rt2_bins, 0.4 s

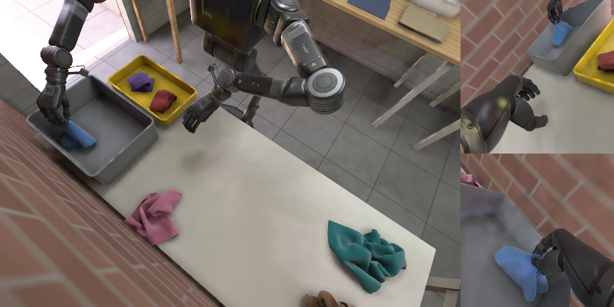R 675 -259 132, 25 13 -96, 86 42 28, 4, tips 14 41 123, 19 59 126, 4 61 126, -13 53 122, -28 55 109. L 373 139 148, 13 -6 -99, -91 38 -15, 50, tips 15 -14 124, 21 -79 125, 4 -79 125, -13 -80 122, -27 -82 110. Base. Camera 709 492 892, -38 -20 -90, -60 80 7

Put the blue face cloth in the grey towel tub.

0 107 126 110 123 138 128 254 128 128 128 128 128 128 128 128 128 128 128 128 128 128 128 128 128 128 128 128 128 122 128 128 128 128 128 128 128 128 128 128 128 128 128 128 128 128 128 128
